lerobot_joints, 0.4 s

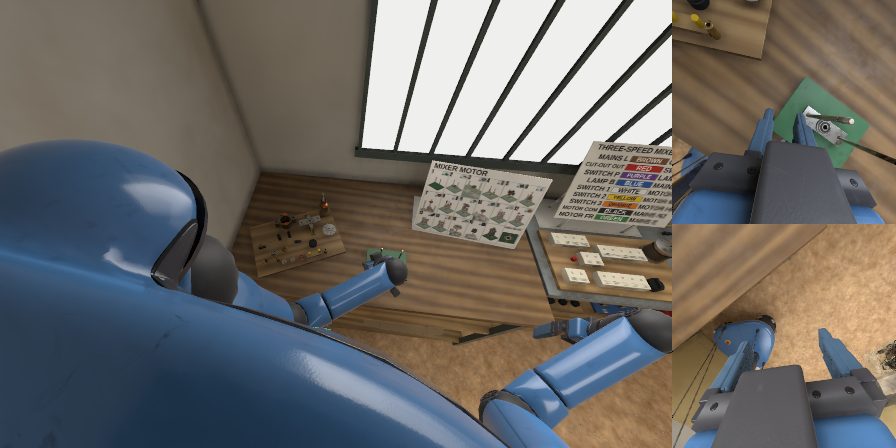R joints 31 15 99 0 -113 -31, 452 -441 202, 0 0 -100, 0 -100 0, 94. L joints -32 2 86 -29 -84 84, 463 102 70, 32 37 -87, 76 -65 0, 30. Torso joints 830. Base. Head 30 58. Camera 90 35 921, 46 26 -85, 50 -87 0
{"right_j1.pos": 31.2, "right_j2.pos": 14.8, "right_j3.pos": 98.6, "right_j4.pos": 0.0, "right_j5.pos": -113.4, "right_j6.pos": -31.2, "right_grip.pos": 100, "left_j1.pos": -32.3, "left_j2.pos": 2.4, "left_j3.pos": 85.6, "left_j4.pos": -29.2, "left_j5.pos": -84.1, "left_j6.pos": 83.7, "left_grip.pos": 32, "t1.pos": 830.0, "forward.pos": 0.0, "left.pos": 0.0, "turn_left.pos": 0.0, "pan.pos": 30.0, "tilt.pos": 58.0}

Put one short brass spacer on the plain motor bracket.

{"right_j1.pos": 31.2, "right_j2.pos": 14.8, "right_j3.pos": 98.7, "right_j4.pos": 0.0, "right_j5.pos": -113.4, "right_j6.pos": -31.2, "right_grip.pos": 100, "left_j1.pos": -24.9, "left_j2.pos": 4.0, "left_j3.pos": 85.2, "left_j4.pos": -30.7, "left_j5.pos": -90.3, "left_j6.pos": 91.9, "left_grip.pos": 29, "t1.pos": 830.0, "forward.pos": 0.1, "left.pos": 0.0, "turn_left.pos": 0.0, "pan.pos": 30.0, "tilt.pos": 58.0}
